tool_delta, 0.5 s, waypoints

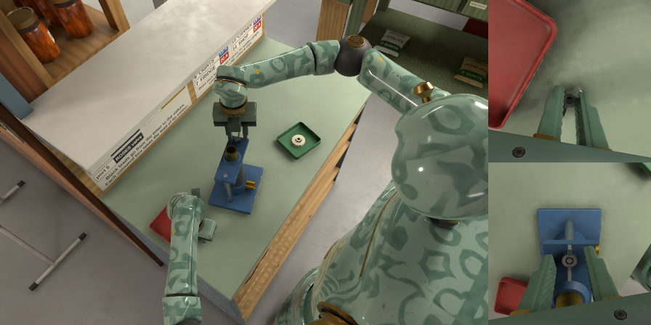R -56 743 548, 0 100 0, 100 0 -4, 32. L -178 930 314, 0 100 0, 96 0 -27, 14. Base. Camera 942, -4 85 53, 100 5 0

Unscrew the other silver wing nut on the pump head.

R499500509500500500500 L501500501500500500486
